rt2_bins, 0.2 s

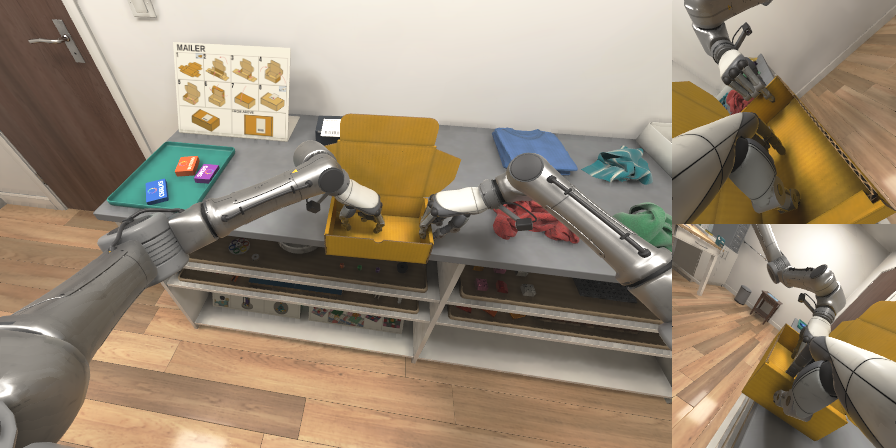R 646 -136 50, 1 26 -97, -3 96 26, 0, tips 18 44 132, 18 63 135, 7 48 68, -11 47 60. L 674 25 19, 14 -1 -99, -6 100 -1, 35, tips 13 -15 134, 17 -87 136, 7 -47 80, -11 -44 71. Base. Head 9 46. Camera 136 11 590, 69 10 -72, 15 -99 0

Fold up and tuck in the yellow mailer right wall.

0 128 128 124 128 128 128 255 127 124 131 127 131 130 128 128 128 128 128 128 128 128 128 128 128 128 170 128 128 128 128 128 128 128 128 128 128 128 128 128 128 128 128 128
